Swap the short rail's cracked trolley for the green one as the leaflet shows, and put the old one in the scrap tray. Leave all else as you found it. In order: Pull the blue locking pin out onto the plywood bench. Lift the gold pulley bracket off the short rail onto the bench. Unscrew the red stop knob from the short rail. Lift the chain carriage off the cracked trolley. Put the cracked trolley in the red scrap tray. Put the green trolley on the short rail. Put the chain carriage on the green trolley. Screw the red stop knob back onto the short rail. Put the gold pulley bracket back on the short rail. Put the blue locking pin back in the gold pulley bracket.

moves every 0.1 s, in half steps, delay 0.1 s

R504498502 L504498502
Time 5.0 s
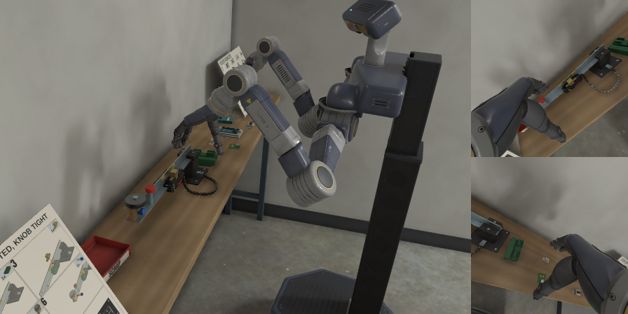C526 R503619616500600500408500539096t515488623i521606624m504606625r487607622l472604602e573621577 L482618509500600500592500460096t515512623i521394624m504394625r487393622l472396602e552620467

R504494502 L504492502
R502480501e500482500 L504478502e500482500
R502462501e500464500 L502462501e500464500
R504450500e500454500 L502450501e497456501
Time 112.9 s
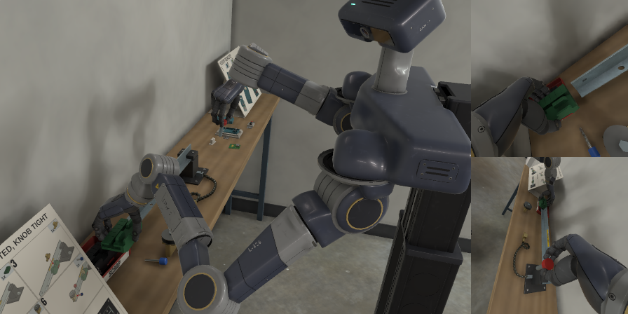C526 R495623573484599504437493422019t515529624i524562625m506563625r490543556l478541551e514565521 L437659461500600500597500476053t515489624i521421625m503421626r488421622l473423609e497635388

R502506560e509516559 L499506502
R503504545 L500502500
R501502528
R501500514
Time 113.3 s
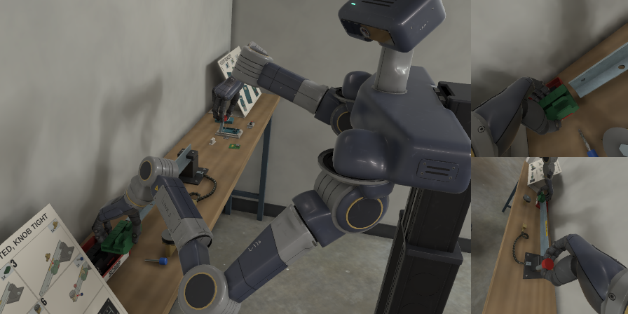C526 R495624584484599504437493422019t515529624i524562625m506563625r490543556l478541551e515567530 L437660461500600499597500476053t515489624i521421625m503421626r488421622l472423609e497635388

R502498505 Lt500482498m501506499l501501500
R502498501
hold
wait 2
Rt500518494i499491497m499491496
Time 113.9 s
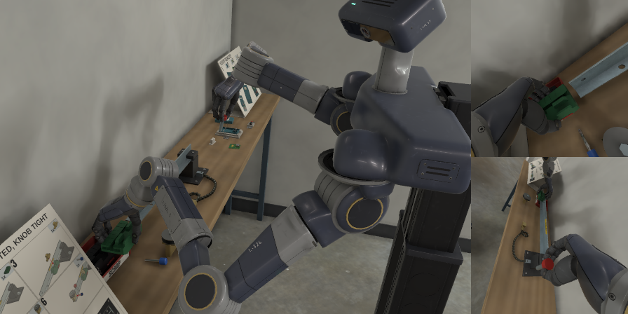C526 R495624585483599504437493422019t515529624i524562625m506563625r490543556l478541551e516568532 L437660461500600500597500476053t515489624i521421625m504421626r488421622l473423609e497635388

hold
L502498496
hold
Rt501520494
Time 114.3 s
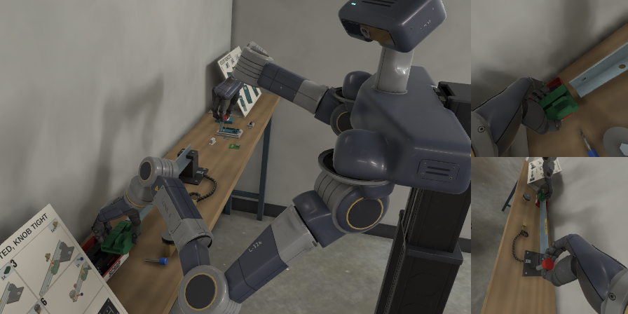C526 R495624585483599504437493422019t514529624i524562625m505563625r490543556l478541551e516568532 L437660461500600500597500476053t515489624i521421625m504421626r488421622l473423609e497635388

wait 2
L501498507500504500500
L500498516500508500500
L503498520
L505498516500502500500
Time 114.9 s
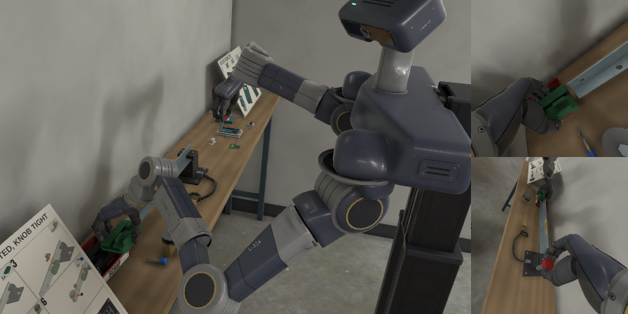C526 R495624585483599504437493422018t514529624i524562625m505564625r490543556l478541551e516568532 L436660463500600499596500472053t515489624i521421625m504421626r488421622l473423609e496634390

L505496512
L504496509
hold
hold
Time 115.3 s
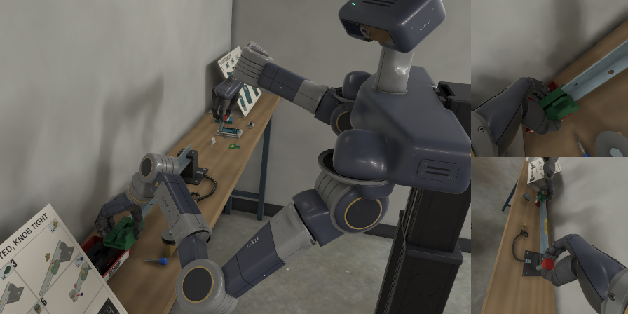C526 R495624585483599504437493422018t514529624i524562625m505564625r490543556l478541551e516568532 L437660466500600499596500472053t515489624i521421625m504421626r488421622l473423609e495634391

hold
L507498513
L510498528
L513498543
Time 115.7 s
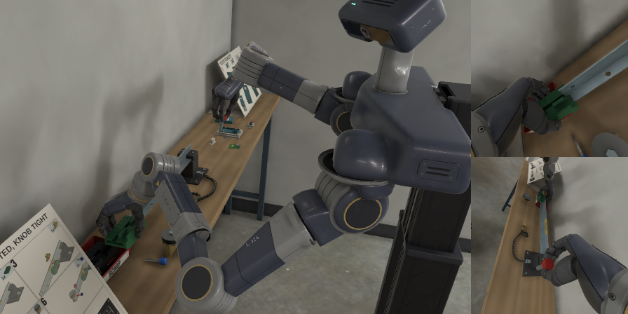C526 R495624585483599504437493422018t514529624i524562625m505564625r490543556l478541551e516568532 L438660468500600499596500472053t515489624i521421625m504421626r488421622l473423609e495634392

L516498554
L519498567e484484551
L521498575e483480557
L522498578e487482563
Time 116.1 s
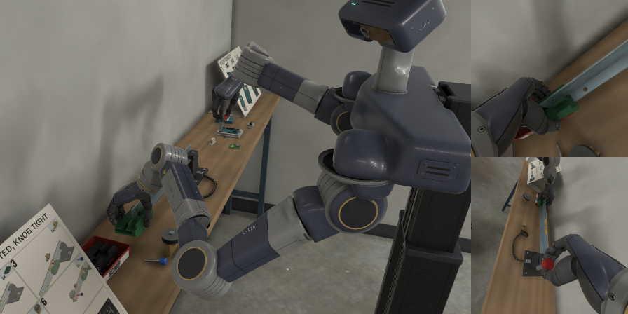C526 R495624585483599504437493422018t514529624i524562625m505564625r490543556l478541551e516568532 L441660481500600499596500472053t515489624i521421625m504421626r488421622l473423609e493632401

L524498578e492482566
L522496578t501482498m500506499l499500500e496480568
L522498578e500480568
L522498578e504478570
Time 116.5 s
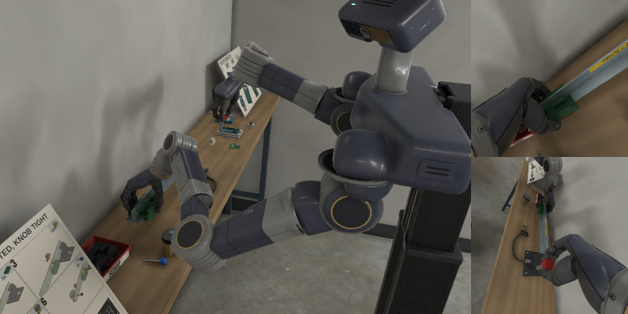C526 R495624585483599504437493422018t514529624i524562625m505564625r490543556l478541551e516568532 L445660499500600499596499472053t516489624i521421625m504421626r488421622l472423609e490628415

L523498576l500502500e508476570
L523498576e512476572
L522496578e517474575
L521496575e521472575
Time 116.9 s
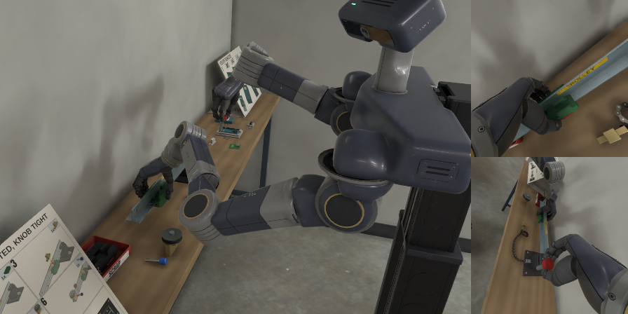C526 R495624585483599504437493422018t514529624i524562625m505564625r490543556l478541551e516568532 L450660518500600499596499472053t516489625i521421625m504421626r488421622l472424609e493621435

Rt502519494i498490497 L520498572e528470571
L517498561
L516496547
L511498531
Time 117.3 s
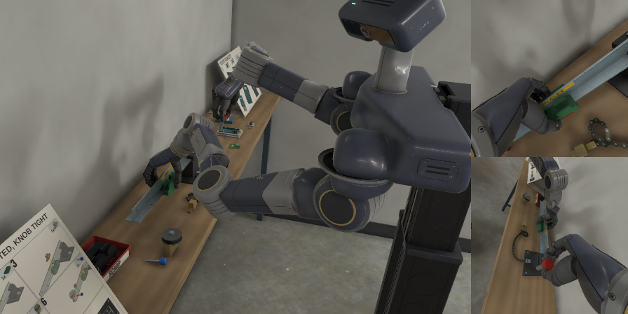C526 R495624585483599504437493422018t514529624i524562625m505563625r490543556l478541551e516568532 L454660533500600499596499472053t516489625i521421625m504421626r488421622l472424609e499615448

L507498517t500487499i500506500m500504499
L503498506t500495500i500502500m500501500r500501500
L503498499t500501500i500499500m500499500r500499500l500499500
Lt500502500i500498500m500498500r500497500l500497500
